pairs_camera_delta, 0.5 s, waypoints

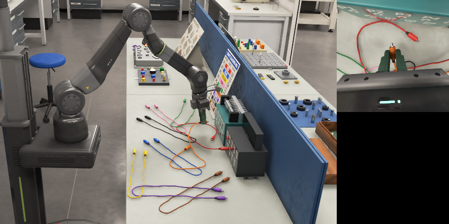R 161 40 1994, 15 88 45, 28 40 -87, 13. Base. Camera 1786, 3 -91 -41

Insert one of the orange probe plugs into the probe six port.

position x=+31 y=+2 z=+66 rotation rx=+0.1 ry=+10.1 rz=+4.3 grip=-12 | base forward=+0 left=+0 turn_left=+0.0
